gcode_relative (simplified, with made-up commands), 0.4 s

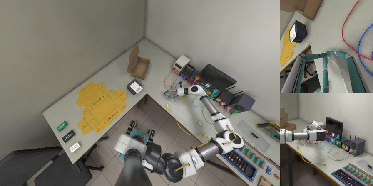R 590 -68 43, -7 67 -74, 8 -74 -67, 4, tips 0 -5 196, 11 2 198, -10 1 198. Base. Camera 164 16 929, 34 16 -93, 42 -91 -1

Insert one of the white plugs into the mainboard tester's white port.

G91 G1 X1.4 Y-19.5 Z31.3 A-1.5 B1.0 C-2.0 S0.0
